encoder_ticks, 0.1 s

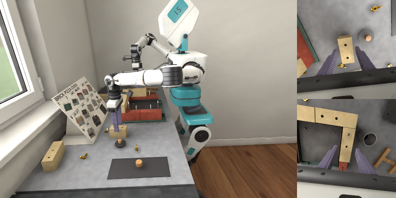R joints 129 27 -112 109 -58 78 72, 385 -93 169, 0 -1 -100, -1 -100 1, 59. L joints 112 58 -117 95 100 -81 26, 480 349 64, 0 0 -100, 12 99 0, 59. Torso joints 355. Base. Camera 321 1106 521, -1 -93 -37, -100 3 -3
3516,2356,768,3290,1387,2935,2871,59,3318,2710,718,3127,3191,1128,2344,59,355,0,0,2048

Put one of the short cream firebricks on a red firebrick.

3515,2355,768,3290,1387,2934,2871,59,3315,2707,701,3128,3189,1151,2345,59,355,0,0,2048
